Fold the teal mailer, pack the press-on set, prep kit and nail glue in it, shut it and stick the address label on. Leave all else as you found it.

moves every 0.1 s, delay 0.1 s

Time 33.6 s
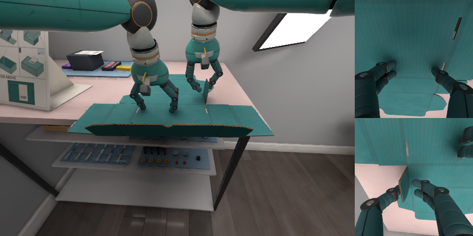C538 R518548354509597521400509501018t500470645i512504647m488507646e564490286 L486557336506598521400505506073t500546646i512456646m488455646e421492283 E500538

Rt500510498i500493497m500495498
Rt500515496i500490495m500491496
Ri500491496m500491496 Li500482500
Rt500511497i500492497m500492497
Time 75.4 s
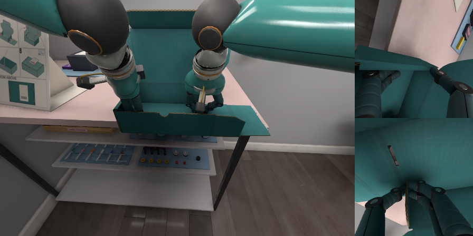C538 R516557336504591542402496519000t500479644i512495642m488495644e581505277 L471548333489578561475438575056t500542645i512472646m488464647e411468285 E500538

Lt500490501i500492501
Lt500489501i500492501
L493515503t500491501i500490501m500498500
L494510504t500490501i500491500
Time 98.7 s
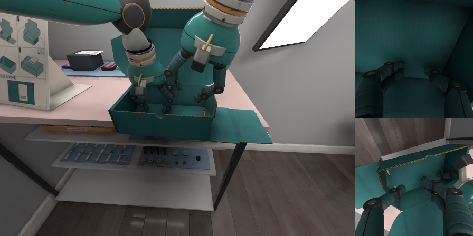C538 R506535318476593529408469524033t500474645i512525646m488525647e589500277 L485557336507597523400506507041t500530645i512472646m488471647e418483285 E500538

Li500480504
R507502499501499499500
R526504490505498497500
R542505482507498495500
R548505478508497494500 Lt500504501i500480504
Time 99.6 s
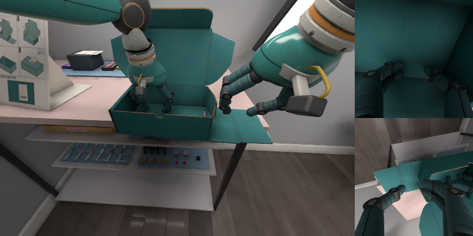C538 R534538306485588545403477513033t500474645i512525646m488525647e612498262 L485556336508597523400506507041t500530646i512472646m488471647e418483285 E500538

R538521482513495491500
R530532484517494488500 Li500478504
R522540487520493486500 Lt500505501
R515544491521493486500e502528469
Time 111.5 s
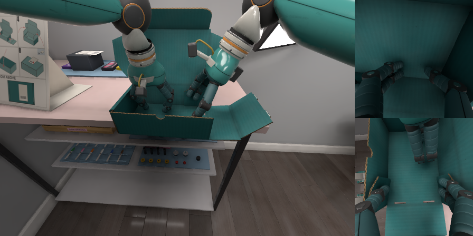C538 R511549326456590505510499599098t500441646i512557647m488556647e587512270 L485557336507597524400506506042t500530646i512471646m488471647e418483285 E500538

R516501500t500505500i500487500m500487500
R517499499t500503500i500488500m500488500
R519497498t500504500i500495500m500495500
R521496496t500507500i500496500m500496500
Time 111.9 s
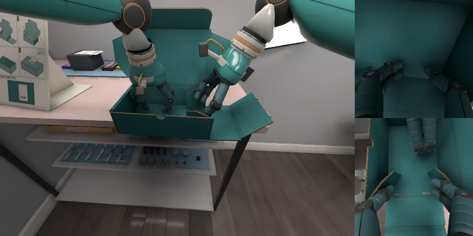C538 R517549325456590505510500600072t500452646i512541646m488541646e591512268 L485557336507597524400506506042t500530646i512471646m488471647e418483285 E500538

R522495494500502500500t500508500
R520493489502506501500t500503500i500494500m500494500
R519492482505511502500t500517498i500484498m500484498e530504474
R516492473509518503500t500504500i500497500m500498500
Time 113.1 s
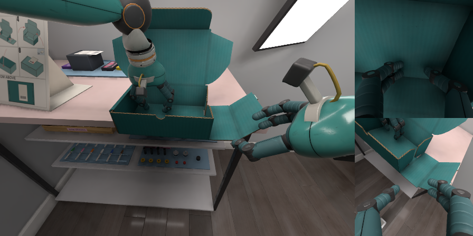C538 R537548297478569569582475551058t500462646i512536646m488537647e608533217 L485557336507597524400506506041t500529645i512471646m488471647e418483284 E500538

R508533501510521503500
R507531510508515502500 Lt500503501
R506526515505511501500
R504517520503507500500e488506506
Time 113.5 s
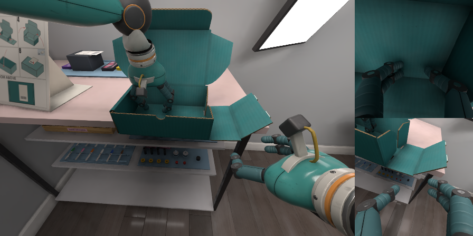C538 R541560296500557582595474518058t500462646i512536646m488537647e594542197 L485557336507597524400506506042t500530645i512471646m488471647e419484284 E500538

R503508525
R503502527
R503500527
R502501520
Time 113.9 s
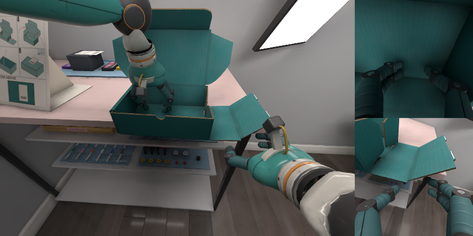C538 R543564305505554584596473511058t500462646i512536646m488537647e591544202 L485557336507597524400506506042t500530646i512471646m488471647e419483284 E500538

R501501510
hold
hold
R500494503501494492500
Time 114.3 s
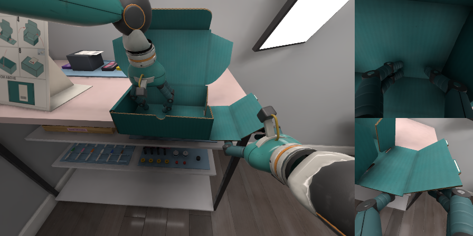C538 R543564310505554584596474511058t500462646i512536646m488537647e590544207 L485557336507597524400506506042t500530646i512471646m488471647e419483284 E500538

R499487505501487484500e521491519
R498483507501484481500e525487524
R498484507501485481500e522486524
R496483507501485482500
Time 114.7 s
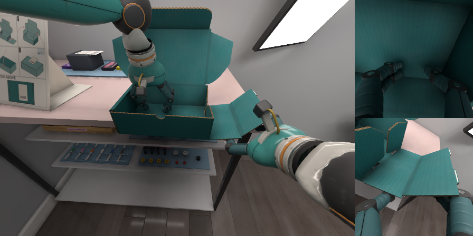C538 R543559312502553585586456525058t500461646i512536646m488537647e597540213 L485557336507597524400506506042t500530646i512471646m488471647e418483285 E500538

R495484506501484482500t500501500
R493484506502483483500t500502500
R491485506501483483500
R489485506501483483500t500503499 Lt500503500
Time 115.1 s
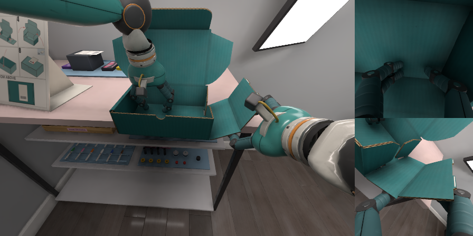C538 R540552314496550586563434541059t500460646i512536646m488537647e605534223 L485557336507597524400506506042t500530646i512471646m488471647e419483284 E500538

R488485507501483484500e514479528
R486487507501482485500e513477529
R484489507500481486500t500502500
R484491507499480487500i500501500
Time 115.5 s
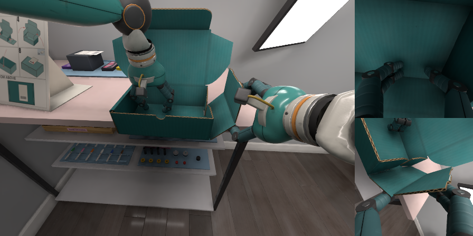C538 R535545316486550585532421552057t500462645i512536646m488537647e610525234 L485557336507597524400506506042t500530645i512471646m488471647e418483284 E500538

R484493508498480487500
R484496508496480488500i500501501
R484497508495480488500
R485498509494481488500
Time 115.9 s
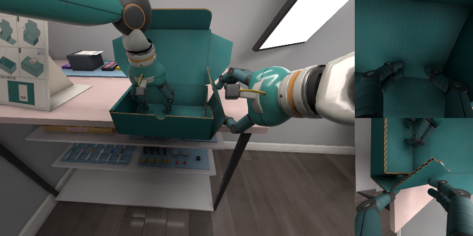C538 R527541319472557577499419559057t500463645i512537646m488537647e613514246 L485557336507597524400506506042t500530645i512471646m488471647e418483284 E500538

R487499509493482488500t500501501
R490501508491484489500t500500501 Li500476503
R493503508489487489500
R495504508488488489500
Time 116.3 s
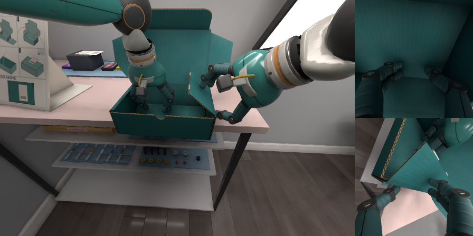C538 R521541321464569562469428562057t500463646i512538647m488537647e613502259 L485557336507597524400506506042t500530645i512471646m488471647e418483284 E500538

R495504507489489489500t500499500
R497503505493493493500i500500499
hold
Ri500499499
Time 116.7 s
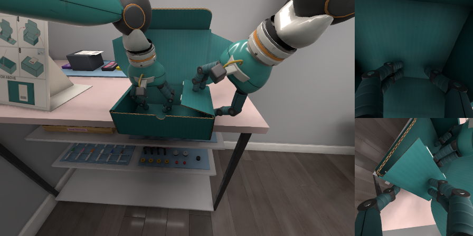C538 R519542323466582546450443565058t500462646i512538647m488537647e608493267 L485557336507597524400506506042t500530645i512471646m488471647e419483284 E500538

hold
R500502501500498499500t500505499i500496500m500496500 Lt500502500
R499503502499491496500t500512499i500488500m500488500
R499505504499484493500
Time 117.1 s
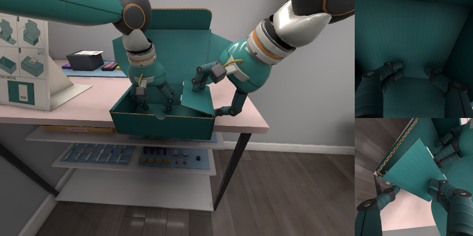C538 R519542323466582546449443564057t500463646i512538646m488537647e608493267 L485557336507597524400506506042t500530645i512471646m488471647e419483284 E500538

R499505505500480491500t500499500i500489500m500495500
R499506504501480490500i500495500m500497500e494485510
R499507504504481488500t500505499m500496499
R499507503506482487500t500509499i500497499m500495499
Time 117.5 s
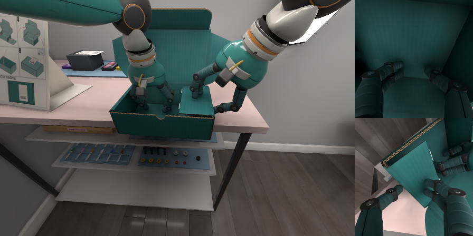C538 R518544324466587537427451548043t500467645i512529647m488527647e607488271 L485557336507597524400506506042t500530645i512471646m488471647e418483284 E500538

R499507503506482487500
R499507503506482487500
R499507503507482487500
R499508503506483487500
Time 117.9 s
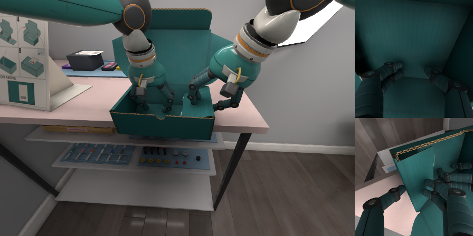C538 R518546325472589537409463521034t500475645i512528646m488523646e603484274 L485557336507597524400506506042t500530645i512471646m488471647e419483284 E500538

R498510504503490485500
R497513504501497483500
R497514505500503482500t500503500i500496500m500497500
R497514506499506483500
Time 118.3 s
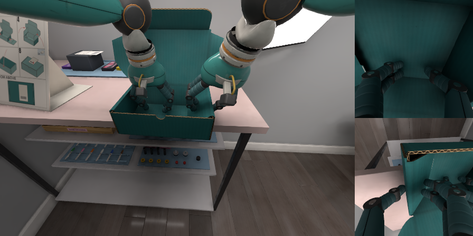C538 R517549325486591538401483504033t500475645i512528646m488523646e596483279 L485557336507597524400506506042t500530645i512471646m488471647e418484284 E500538

R498510504499505489500t500505499i500495500
Rt500506499i500495500m500497500
R500503502500501499500i500497500
Rt500504499i500499500m500499500
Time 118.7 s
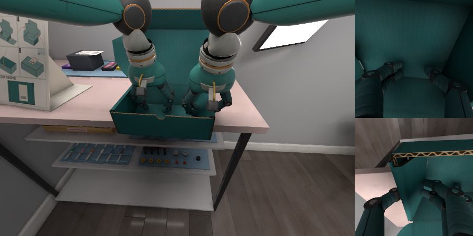C538 R517552326503593538400500509029t500476645i512524646m488520646e586483283 L485557336507597524400506506042t500530645i512471646m488471647e419483284 E500538

Rt500502500i500500501
Rt500504499i500499500m500499499
R502503502t500510497i500493499m500494498
R505504501501500500500t500512496i500492498
R506504501502500500500t500512496i500491498m500492498
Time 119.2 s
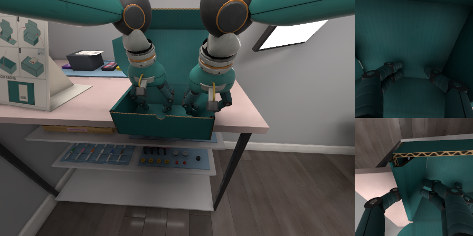C538 R518552326504593538400501509027t500478645i512524646m488519646e586483283 L485557336507597524400506506042t500530645i512471646m488471647e419483284 E500538

R506504501t500510497i500491498m500491498
R505503501501501501500t500509497i500491497m500490497
R505503501501501500500t500509497i500489497m500488496
Rt500509497i500487496m500486495
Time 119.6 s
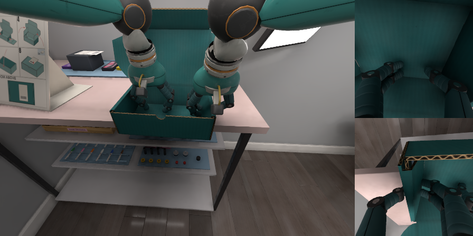C538 R520553326503592540400500509018t500484643i512521646m488518646e589483282 L485557336507597524400506506042t500530645i512471646m488471647e419483284 E500538

Rt500510497
Ri500486496m500485495
Rt500511496m500484495
Rt500512495i500485495m500484494
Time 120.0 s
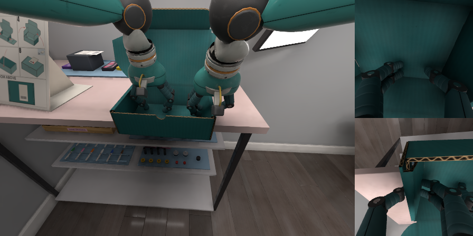C538 R520553326503591541400500509017t500485643i512521646m488518646e589483282 L485557336507597524400506506042t500530645i512471646m488471647e419483284 E500538

Rt500512495i500485495m500484494
hold
R503503501t500515494i500484495m500482494
Rt500515493i500484494m500482493
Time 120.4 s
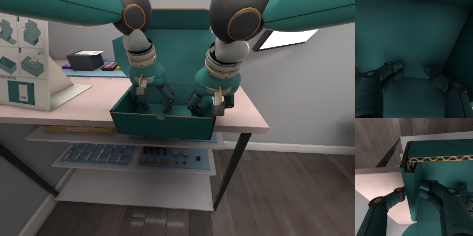C538 R520553326503591541400500509013t500486643i512518645m488516645e589483282 L485557336507597524400506506042t500530645i512471646m488471647e419483284 E500538

Rt500516493i500484494m500482493
Rt500517492i500485494m500482492
Rt500516493m500483493
Rt500516492i500488495m500482492
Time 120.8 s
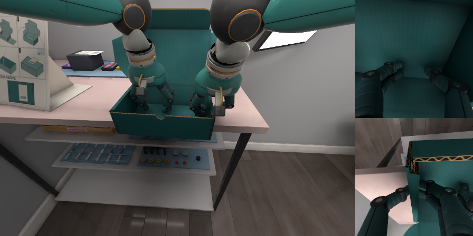C538 R521553326504591541400500509004t500490642i512512644m488511644e589483282 L485557336507597524400506506042t500530645i512471646m488471647e419483284 E500538

Rt500517492i500487495
Rt500518491i500486495m500481491
hold
Rt500520489i500485493m500479490
R501505501 Li500477504
R503508501t500522488i500483492m500478489
R504510500
R506513500t500523487m500477488
